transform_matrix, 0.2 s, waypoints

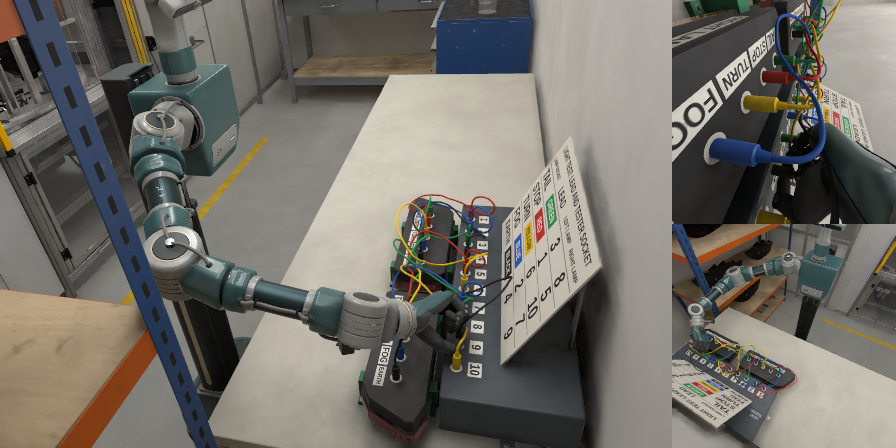R 710 -361 97, 78 -1 -62, 8 99 7, 0, tips 16 35 106, 19 57 107, 6 44 66, -10 41 58, -22 41 52. Base. Camera 731 -1020 788, -28 79 -55, 96 27 -10
matrix: -0.615 0.076 0.785 0.710 0.106 0.994 -0.013 -0.361 -0.781 0.075 -0.620 0.097; gripper: 0.000; thumb: 0.016 0.035 0.106; index: 0.019 0.057 0.107; middle: 0.006 0.044 0.066; ring: -0.010 0.041 0.058; little: -0.022 0.041 0.052
base: 0.000 0.000 0.000

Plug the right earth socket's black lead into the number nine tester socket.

matrix: -0.621 0.074 0.780 0.710 0.097 0.995 -0.017 -0.361 -0.778 0.065 -0.625 0.096; gripper: 0.011; thumb: 0.018 0.028 0.109; index: 0.018 0.066 0.108; middle: 0.006 0.043 0.071; ring: -0.010 0.040 0.066; little: -0.021 0.039 0.059
base: 0.000 0.001 0.000
